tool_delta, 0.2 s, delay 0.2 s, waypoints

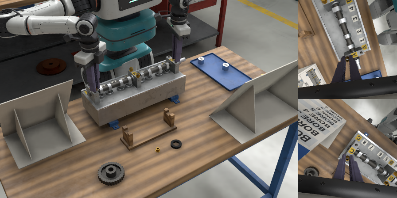R -203 818 1100, 0 100 0, 49 0 87, 12. L 116 818 1308, 0 100 0, -35 0 94, 12. Base. Camera 995, 0 62 78, 100 0 0

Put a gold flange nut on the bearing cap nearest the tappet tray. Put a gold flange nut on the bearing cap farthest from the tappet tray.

R500500504500500500488 L500500503500500501488 B500500500
